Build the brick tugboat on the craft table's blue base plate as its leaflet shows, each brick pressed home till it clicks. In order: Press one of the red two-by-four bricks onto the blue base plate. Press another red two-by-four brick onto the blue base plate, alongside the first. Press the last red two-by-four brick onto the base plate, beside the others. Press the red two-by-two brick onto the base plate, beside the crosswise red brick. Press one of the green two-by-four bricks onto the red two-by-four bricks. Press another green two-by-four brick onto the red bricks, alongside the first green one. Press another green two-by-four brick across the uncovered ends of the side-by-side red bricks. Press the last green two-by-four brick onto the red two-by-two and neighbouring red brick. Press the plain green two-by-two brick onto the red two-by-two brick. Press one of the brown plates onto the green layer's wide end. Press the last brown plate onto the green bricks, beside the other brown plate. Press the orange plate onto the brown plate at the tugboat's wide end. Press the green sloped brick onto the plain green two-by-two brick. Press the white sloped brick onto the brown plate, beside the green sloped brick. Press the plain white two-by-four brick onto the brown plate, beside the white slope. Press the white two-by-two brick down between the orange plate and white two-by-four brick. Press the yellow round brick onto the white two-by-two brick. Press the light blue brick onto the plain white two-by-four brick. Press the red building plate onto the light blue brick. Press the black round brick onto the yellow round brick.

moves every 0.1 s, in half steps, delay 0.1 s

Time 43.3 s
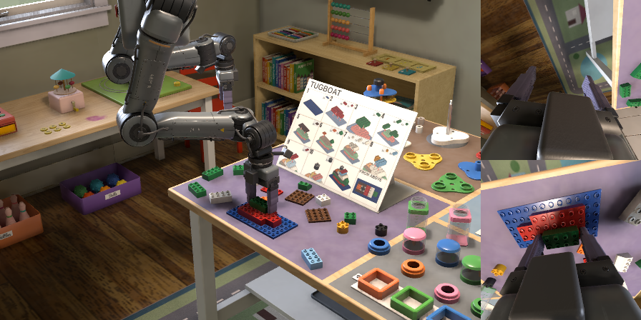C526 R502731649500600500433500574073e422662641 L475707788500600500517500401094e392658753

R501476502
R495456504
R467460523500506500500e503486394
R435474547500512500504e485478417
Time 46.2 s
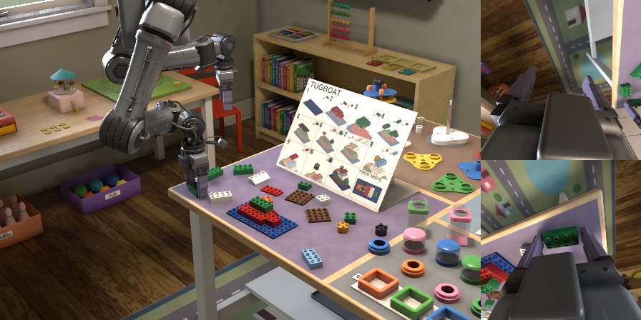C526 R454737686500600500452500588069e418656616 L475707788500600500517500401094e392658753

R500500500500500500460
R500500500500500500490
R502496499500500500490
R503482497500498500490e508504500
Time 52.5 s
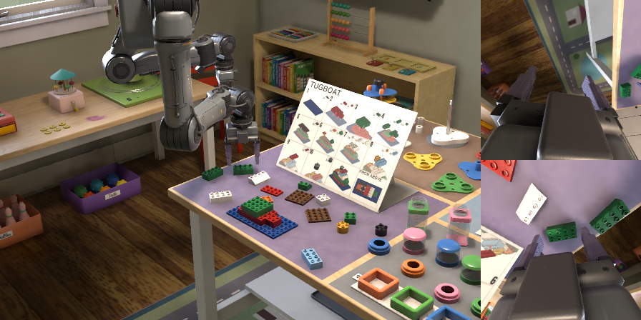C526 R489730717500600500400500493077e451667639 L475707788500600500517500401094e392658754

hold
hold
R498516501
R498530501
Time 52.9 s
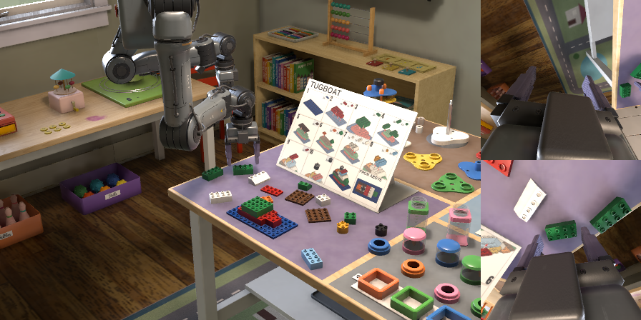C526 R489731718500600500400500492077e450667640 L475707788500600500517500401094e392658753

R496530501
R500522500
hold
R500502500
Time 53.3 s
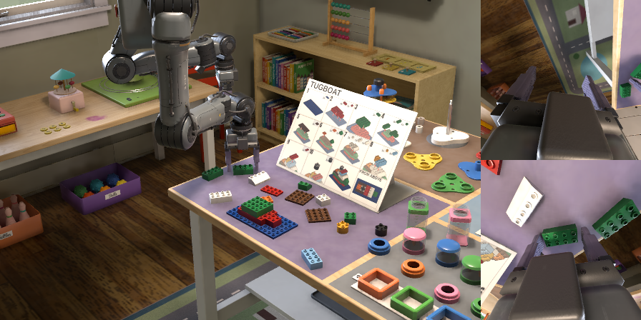C526 R489736718499600500400499492077e447667642 L475707788500600500517500401094e392658753

hold
R500500500499500498460
R500500500500500500460
R500500500500500500460
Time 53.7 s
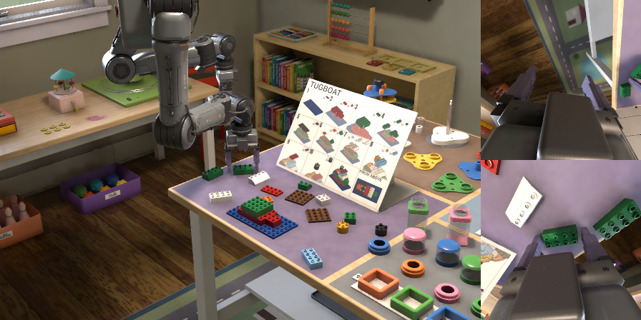C526 R489737718500600500400500492077e447667642 L475707788500600500517500401094e392658753

R500500500500500500460
R500500500500500500490
R500500500500500500490
R499492498500500500490
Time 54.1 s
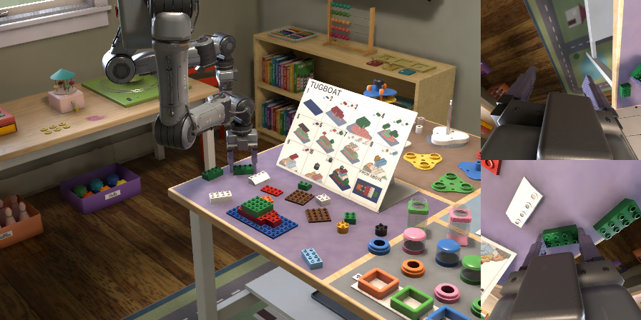C526 R489737718500600500400500492063e447667642 L475707788500600500517500401094e392658753

R500476494500498500500
R502464479500490500500
R502462453500480500500
R503468428500474500500
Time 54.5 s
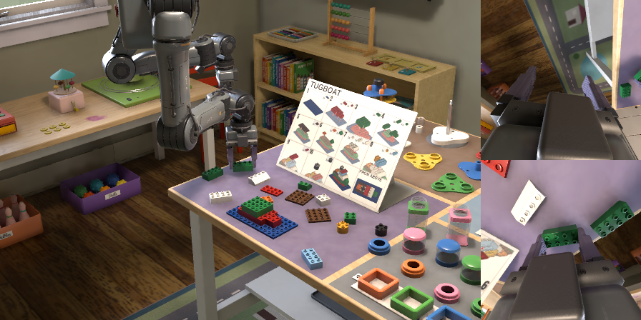C526 R489731715500600500401500487063e449667635 L475707788500600500517500401094e392658753

R501476410500472500500
R501482401500472500500
R503488401498472501500
R503492401498474501500
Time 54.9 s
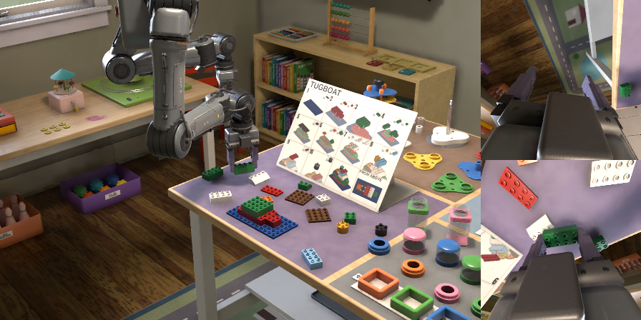C526 R489726695500600500406500466063e440664619 L475707788500600500517500401094e392658753

R503496401500476500500
R503500401500474500500
R504504403500472500500
R504508411499472498500
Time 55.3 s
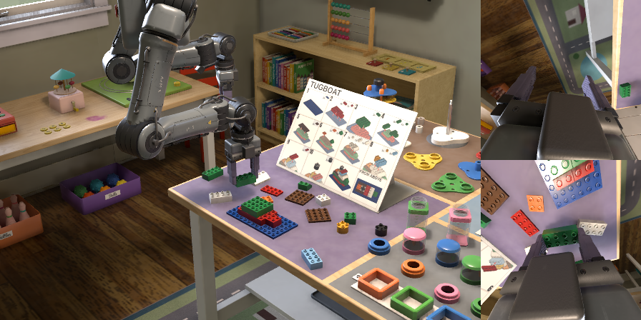C526 R490725673499600501415500448063e420657616 L475707787500600500517500401094e392658753

R502510424498474499500
R501512443498480499500
R503514463500488500500
R501512483500494500500
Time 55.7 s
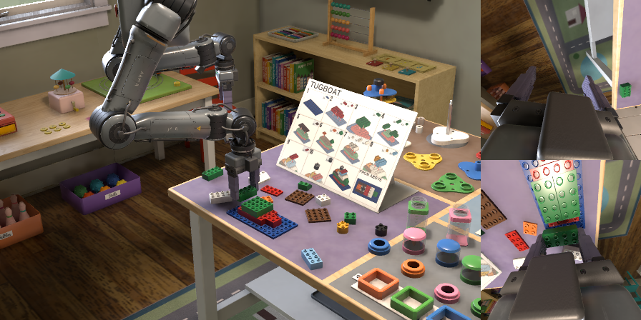C526 R490727657500600500425500434063e409654624 L475707787500600500517500401094e392658753

R501504496
hold
hold
hold
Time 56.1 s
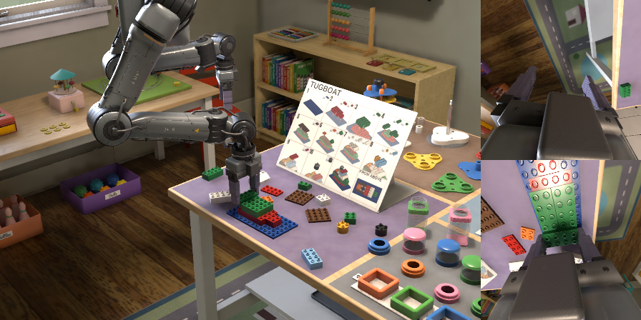C526 R491728656500600500426500433063e409654625 L475707787500600500517500401094e392658753

hold
R499502498
R501506496500498500500
R501506498
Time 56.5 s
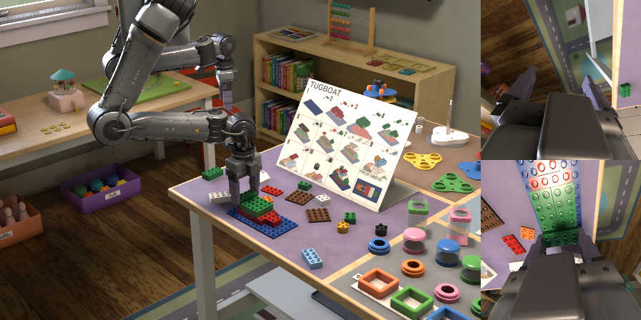C526 R491728656500600500426500433063e408654625 L475707788500600500517500401094e392658753

R499506498
R499508498
R500510500
R500518500
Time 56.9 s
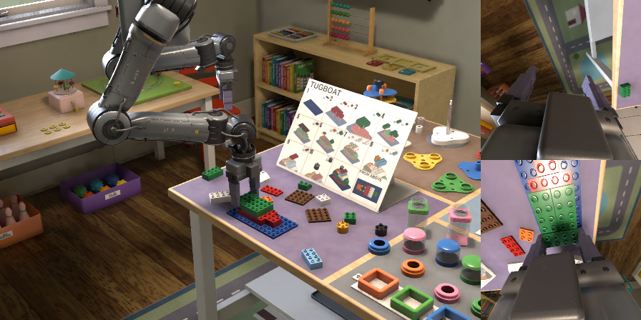C526 R491729656500600500426500433063e408654626 L475707788500600500517500401094e392658753

R500524500
hold
R500518500
hold
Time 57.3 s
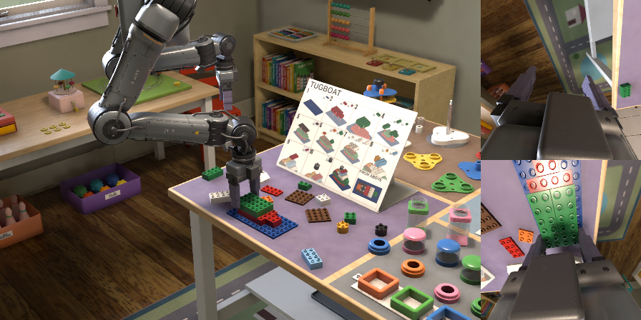C526 R491731656500600500426500433063e408654627 L475707787500600500517500401094e392658753

hold
R498508501
R500502500500500500510
R500500500
hold
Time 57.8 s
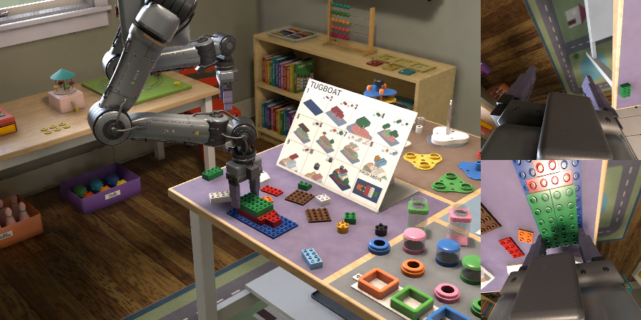C526 R491731656500600500426500432063e408654627 L475707788500600500517500401094e392658753

hold
hold
hold
R500496500
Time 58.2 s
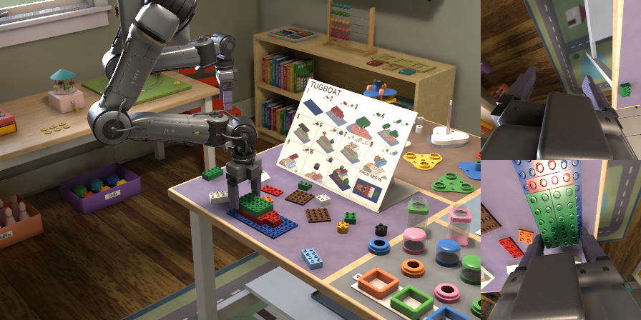C526 R491731656500600500426500432073e408654627 L475707788500600500517500401094e392658753

R499480502
R497464509
R487460531
R475468560500498500504
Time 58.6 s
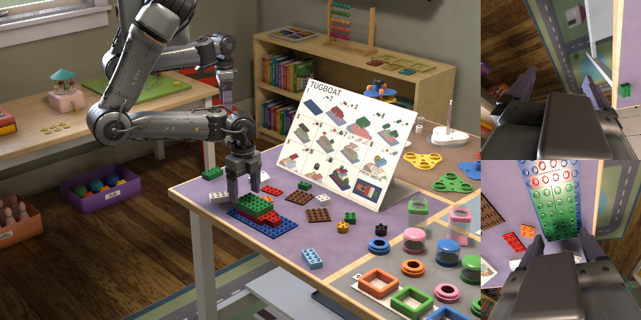C526 R489724659500600500426500433073e410653619 L475707788500600500517500401094e392658753

R465482578e562504424
R461494585e575512445
R460500588e585518470
R461504590e584524493
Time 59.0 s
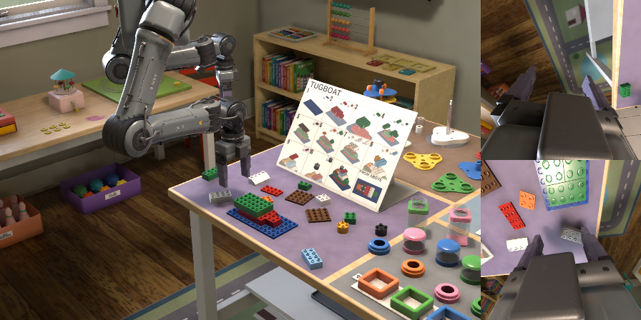C526 R481722677500600499427500432077e428656605 L475707788500600500517500401094e392658754

R461510590502498501500e576526516
R461512590e567528534
R461514590e555526548
R462518587500498500500e542524556
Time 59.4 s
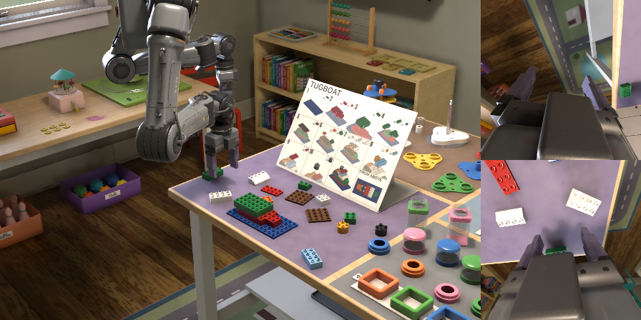C526 R472725695500600500427500431077e444662611 L475707788500600500517500401094e392658754

R465518578e528520556
R470518566e515516554
R479520548e505512542
R487518531
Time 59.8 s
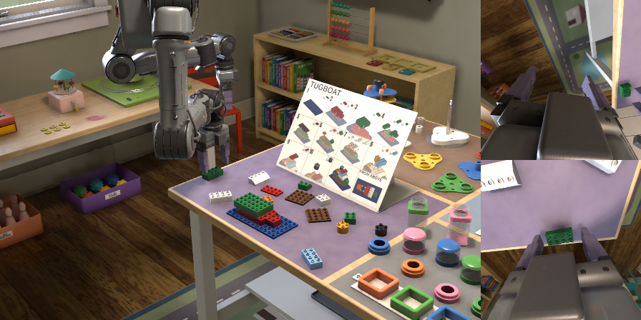C526 R466729710500600500428500431077e449665622 L475707788500600500517500401094e392658753

R493510512
R499502502
R500500500
hold
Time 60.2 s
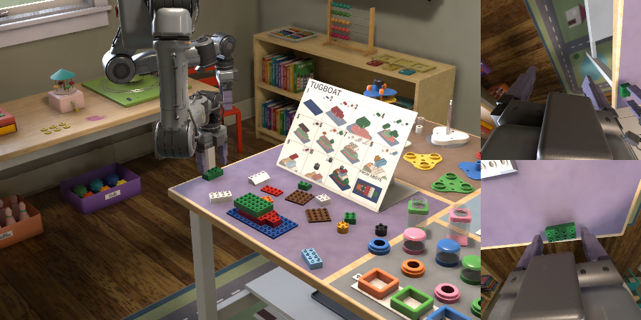C526 R465730712500600500428500431077e449666624 L475707788500600500517500401094e392658753

R500502500
R499516502
R497530505
R497528503
R500522500
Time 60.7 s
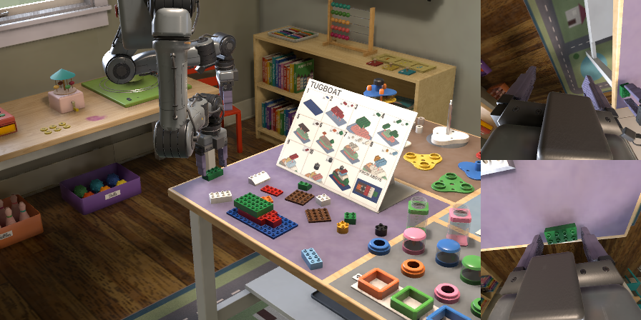C526 R465735712500600500428500431077e447666625 L475707788500600500517500401094e392658753

hold
hold
R500500500
R500500500500500500460
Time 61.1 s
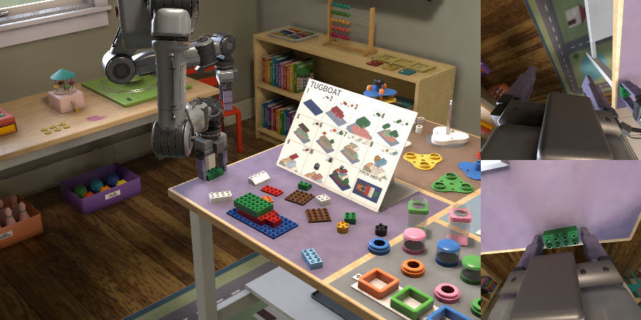C526 R465737712500600500428500431077e447666626 L475707788500600500517500401094e392658753

R500500500500500500460
R500500500500500500460
R500500500500500500460
R500500500500500500460
R500500500500500500490
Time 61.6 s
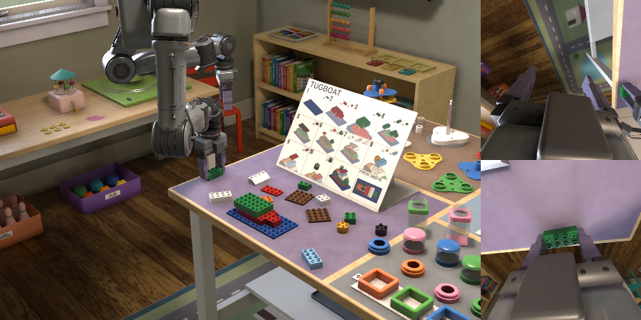C526 R465737712500600500428500431063e447666626 L475707788500600500517500401094e392658753

R503492495500500500490
R507478488500500500490
R518466469
R530460449
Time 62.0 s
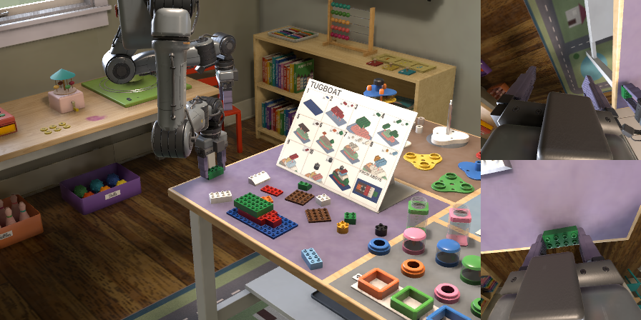C526 R466733710500600500428500431063e447665622 L475707788500600500517500401094e392658753

R539460429
R546464417500502500500
R550468411
R552470411
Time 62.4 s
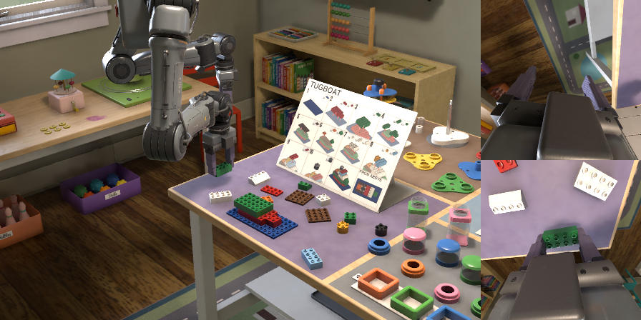C526 R475725694500600501427500431063e439661610 L475707788500600500517500401094e392658753

R553474408
R555478408
R555482408
R557486405498502501500
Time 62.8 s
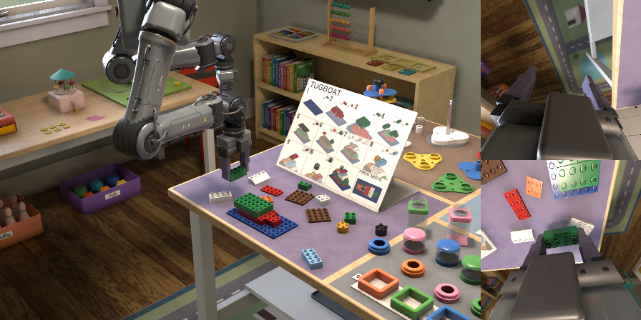C526 R487719674500600501427500431063e421656612 L475707787500600500517500401094e392658753

R557490405
R557494405499502498500
R555500406
R553512406
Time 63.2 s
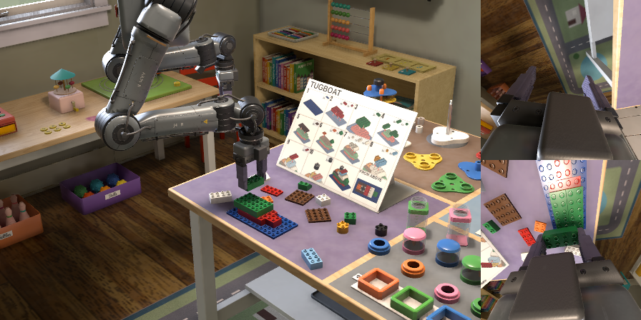C526 R499717652500600501427501432063e413657630 L475707788500600500517500401094e392658753

R547526421498502501500
R532544448
R517548474
R506540494
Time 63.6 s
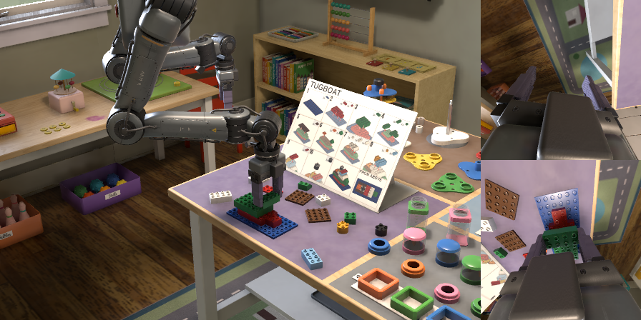C526 R507724637500600500426500433063e418660641 L475707788500600500517500401094e392658753

R502524501
hold
R501502502
hold
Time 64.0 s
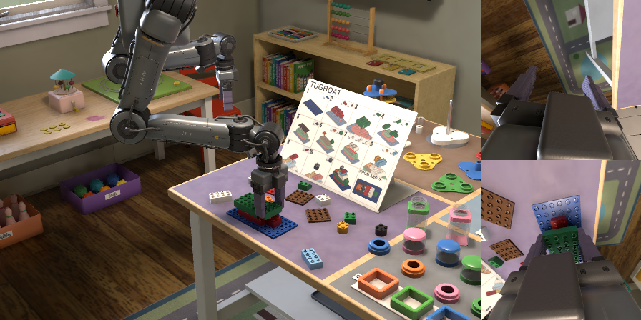C526 R508728637500600500426500433063e419661642 L475707788500600500517500401094e392658753

hold
R499502502
R497506503
R497506503
R499506502
R500508500
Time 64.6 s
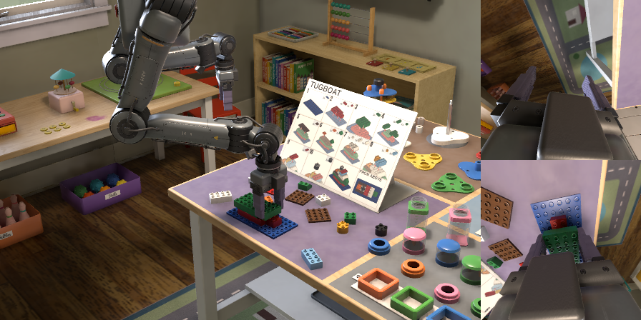C526 R507729638500600500426500433063e418661642 L475707788500600500517500401094e392658753

R500510500
R500518500
R500524500
R500522500
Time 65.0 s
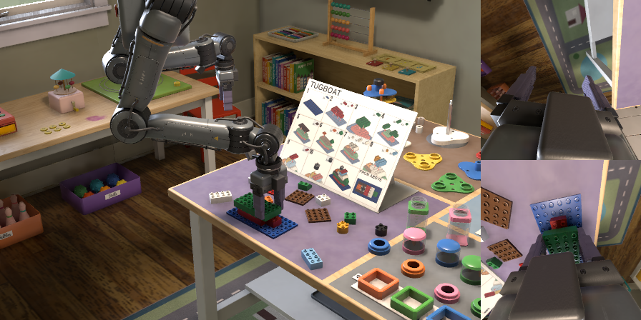C526 R507730638500600500426500433063e419661643 L475707787500600500517500401094e392658753

hold
hold
R498508501
R498502501500500500510
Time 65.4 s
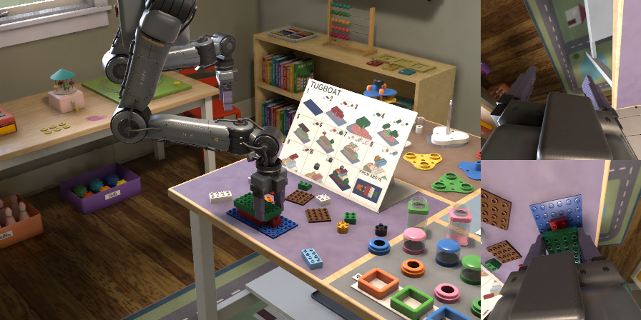C526 R507731638500600500426500433063e419661643 L475707787500600500517500401094e392658753

R500500500
hold
R500500500
hold
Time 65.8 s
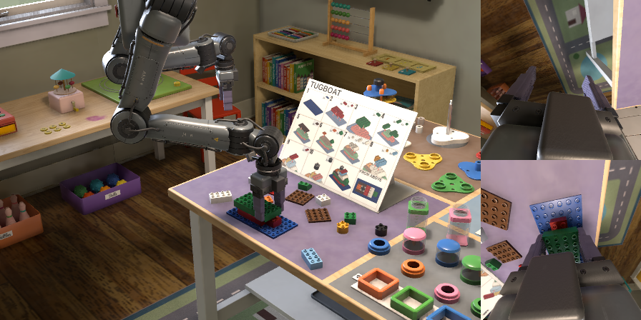C526 R507731638500600500426500433073e419661643 L475707788500600500517500401094e392658753

hold
R500496500
R502478499
R513460500500494500500
R542460500500480500500
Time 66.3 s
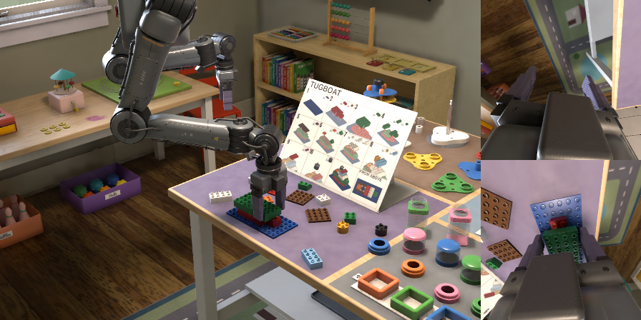C526 R508728638500600500426500432073e419661641 L475707788500600500517500401094e392658753

R575468500500468500472
R596484500500466500500
R604496499500466500500
R605504501500468500500
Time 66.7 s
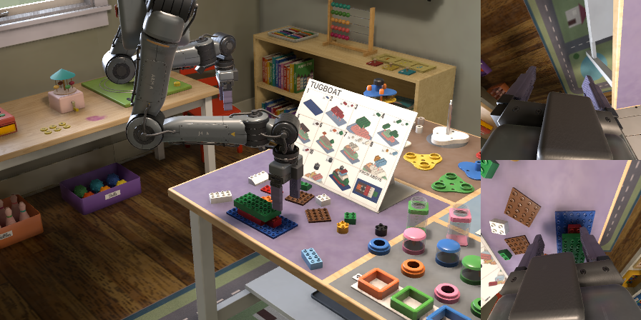C526 R524722638500600500444500417062e437666640 L475707788500600500517500401094e392658753

R605508501500470500500
R604514499500470500500
R602518498500468500500
R590520501499468498500
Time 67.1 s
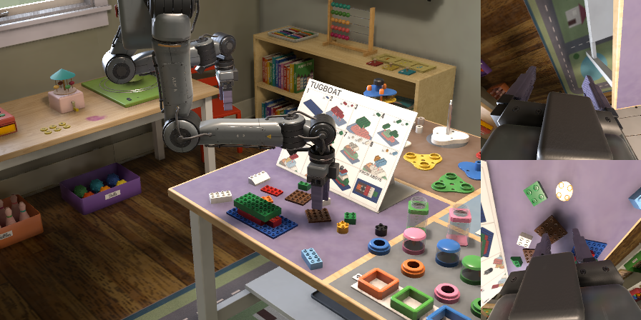C526 R548725637499600500465500406045e460667641 L475707788500600500517500401094e392658753

R576522502501470498500
R554522500502478499500
R535520500500486500500
R515512500
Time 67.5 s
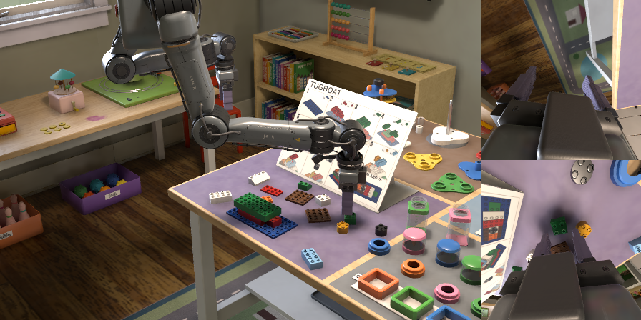C526 R563729638499600500484500401045e474664640 L475707788500600500517500401094e392658753

hold
hold
hold
R498516501
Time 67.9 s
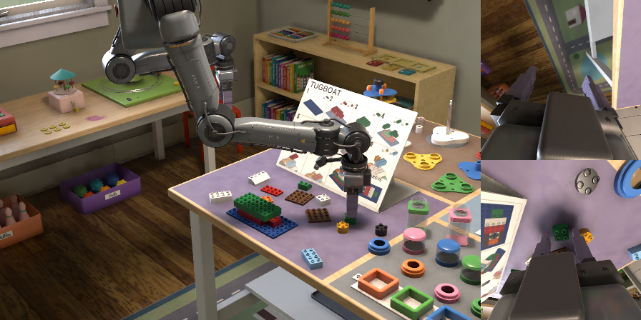C526 R564731638499600500485500401045e474664640 L475707788500600500517500401094e392658753

R496530501
R496530501
R498520501
R500510500
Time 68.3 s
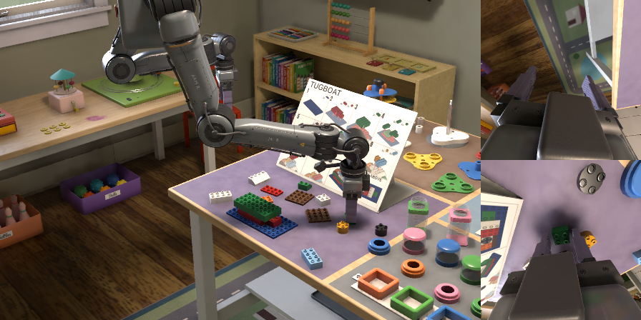C526 R563736638499600500485500401045e474664640 L475707788500600500517500401094e392658753

R500504500
hold
R500500500500500500460
R500500500500500500460
R500500500500500500460
hold
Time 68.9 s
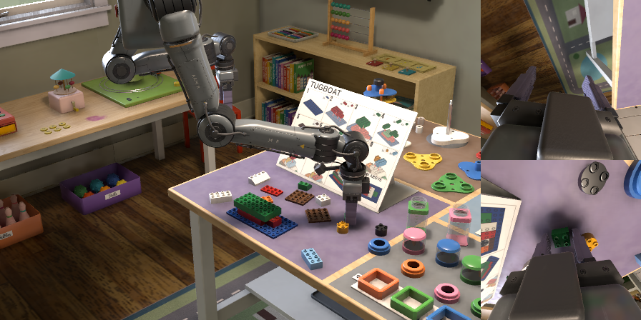C526 R563737638500600500485500401045e474664640 L475707788500600500517500401094e392658753

hold
R500500500500500500468
R500496500
R498484499
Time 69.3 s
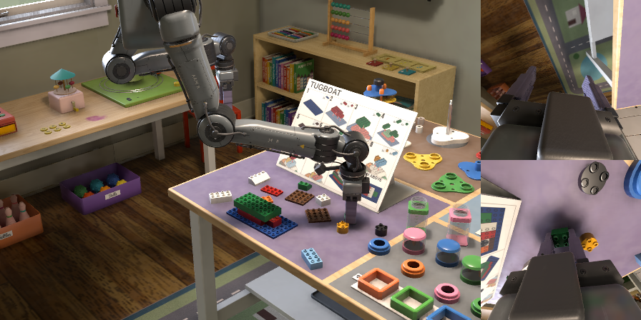C526 R563737638500600500485500401031e474664640 L475707788500600500517500401094e392658753

R489470499500506500500
R467460495500518500500
R441462493500528500500
R417470490500534500500
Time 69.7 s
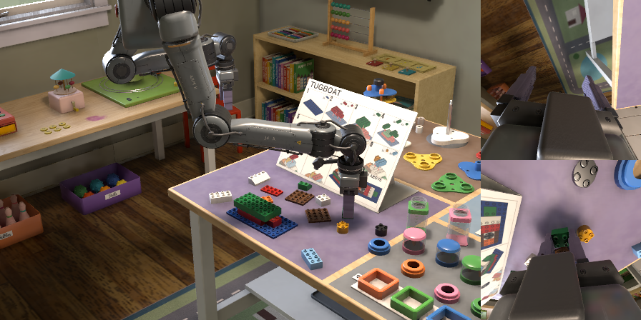C526 R558730637500600500476500403031e466666641 L475707788500600500517500401094e392658753

R406478487500536500500
R402486486501534502500
R400492489501532502500
R400498487498534501500
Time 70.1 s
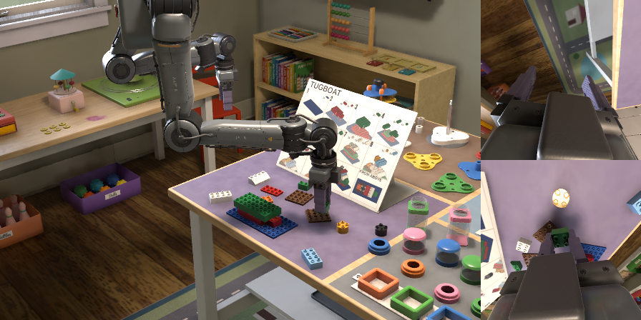C526 R538725634500600500452500412031e445667641 L475707788500600500517500401094e392658753

R402504486498534501500
R417508488501532502500
R434512491500530500500
R456514495500522500500
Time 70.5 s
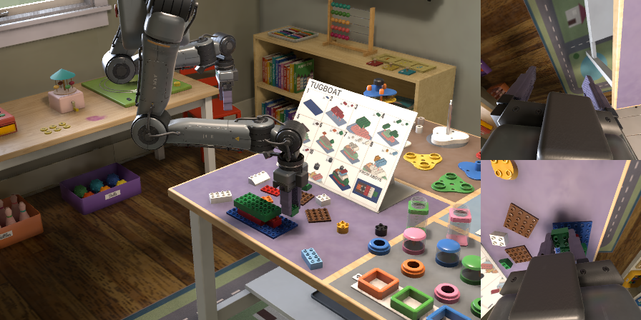C526 R518726632500600500432500427031e427664643 L475707788500600500517500401094e392658753

R474514496500512500500
hold
R498502501
hold
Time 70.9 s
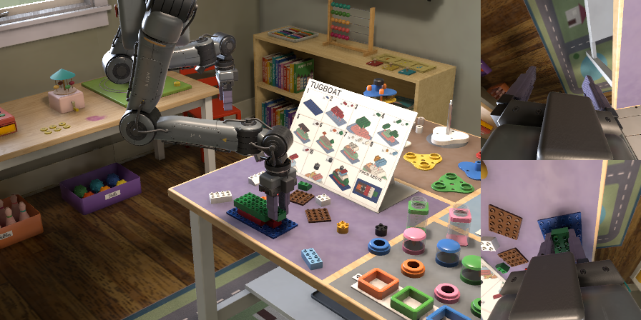C526 R513728631500600500426500433031e424663644 L475707788500600500517500401094e392658753

hold
R498504501
R497506503
R497506503
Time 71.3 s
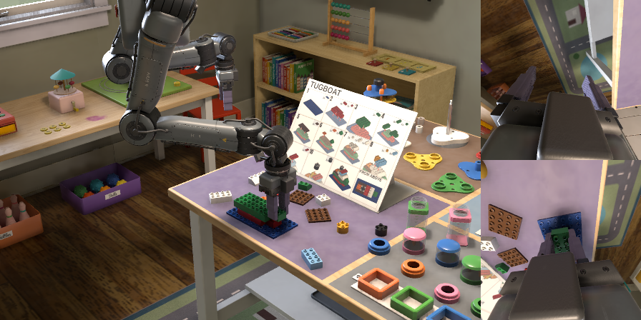C526 R513729631500600500426500433031e424663644 L475707788500600500517500401094e392658753

R499506502
R500508500
R500510500
R500514500
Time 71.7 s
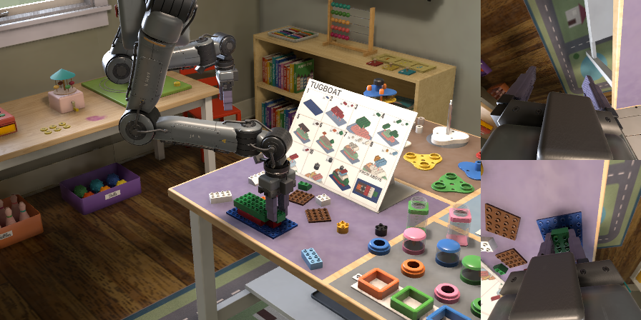C526 R513730632500600500426500433031e424663645 L475707788500600500517500401094e392658753

R500514500
R500514500
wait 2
R500508500
R500502500500500500510
R500500500
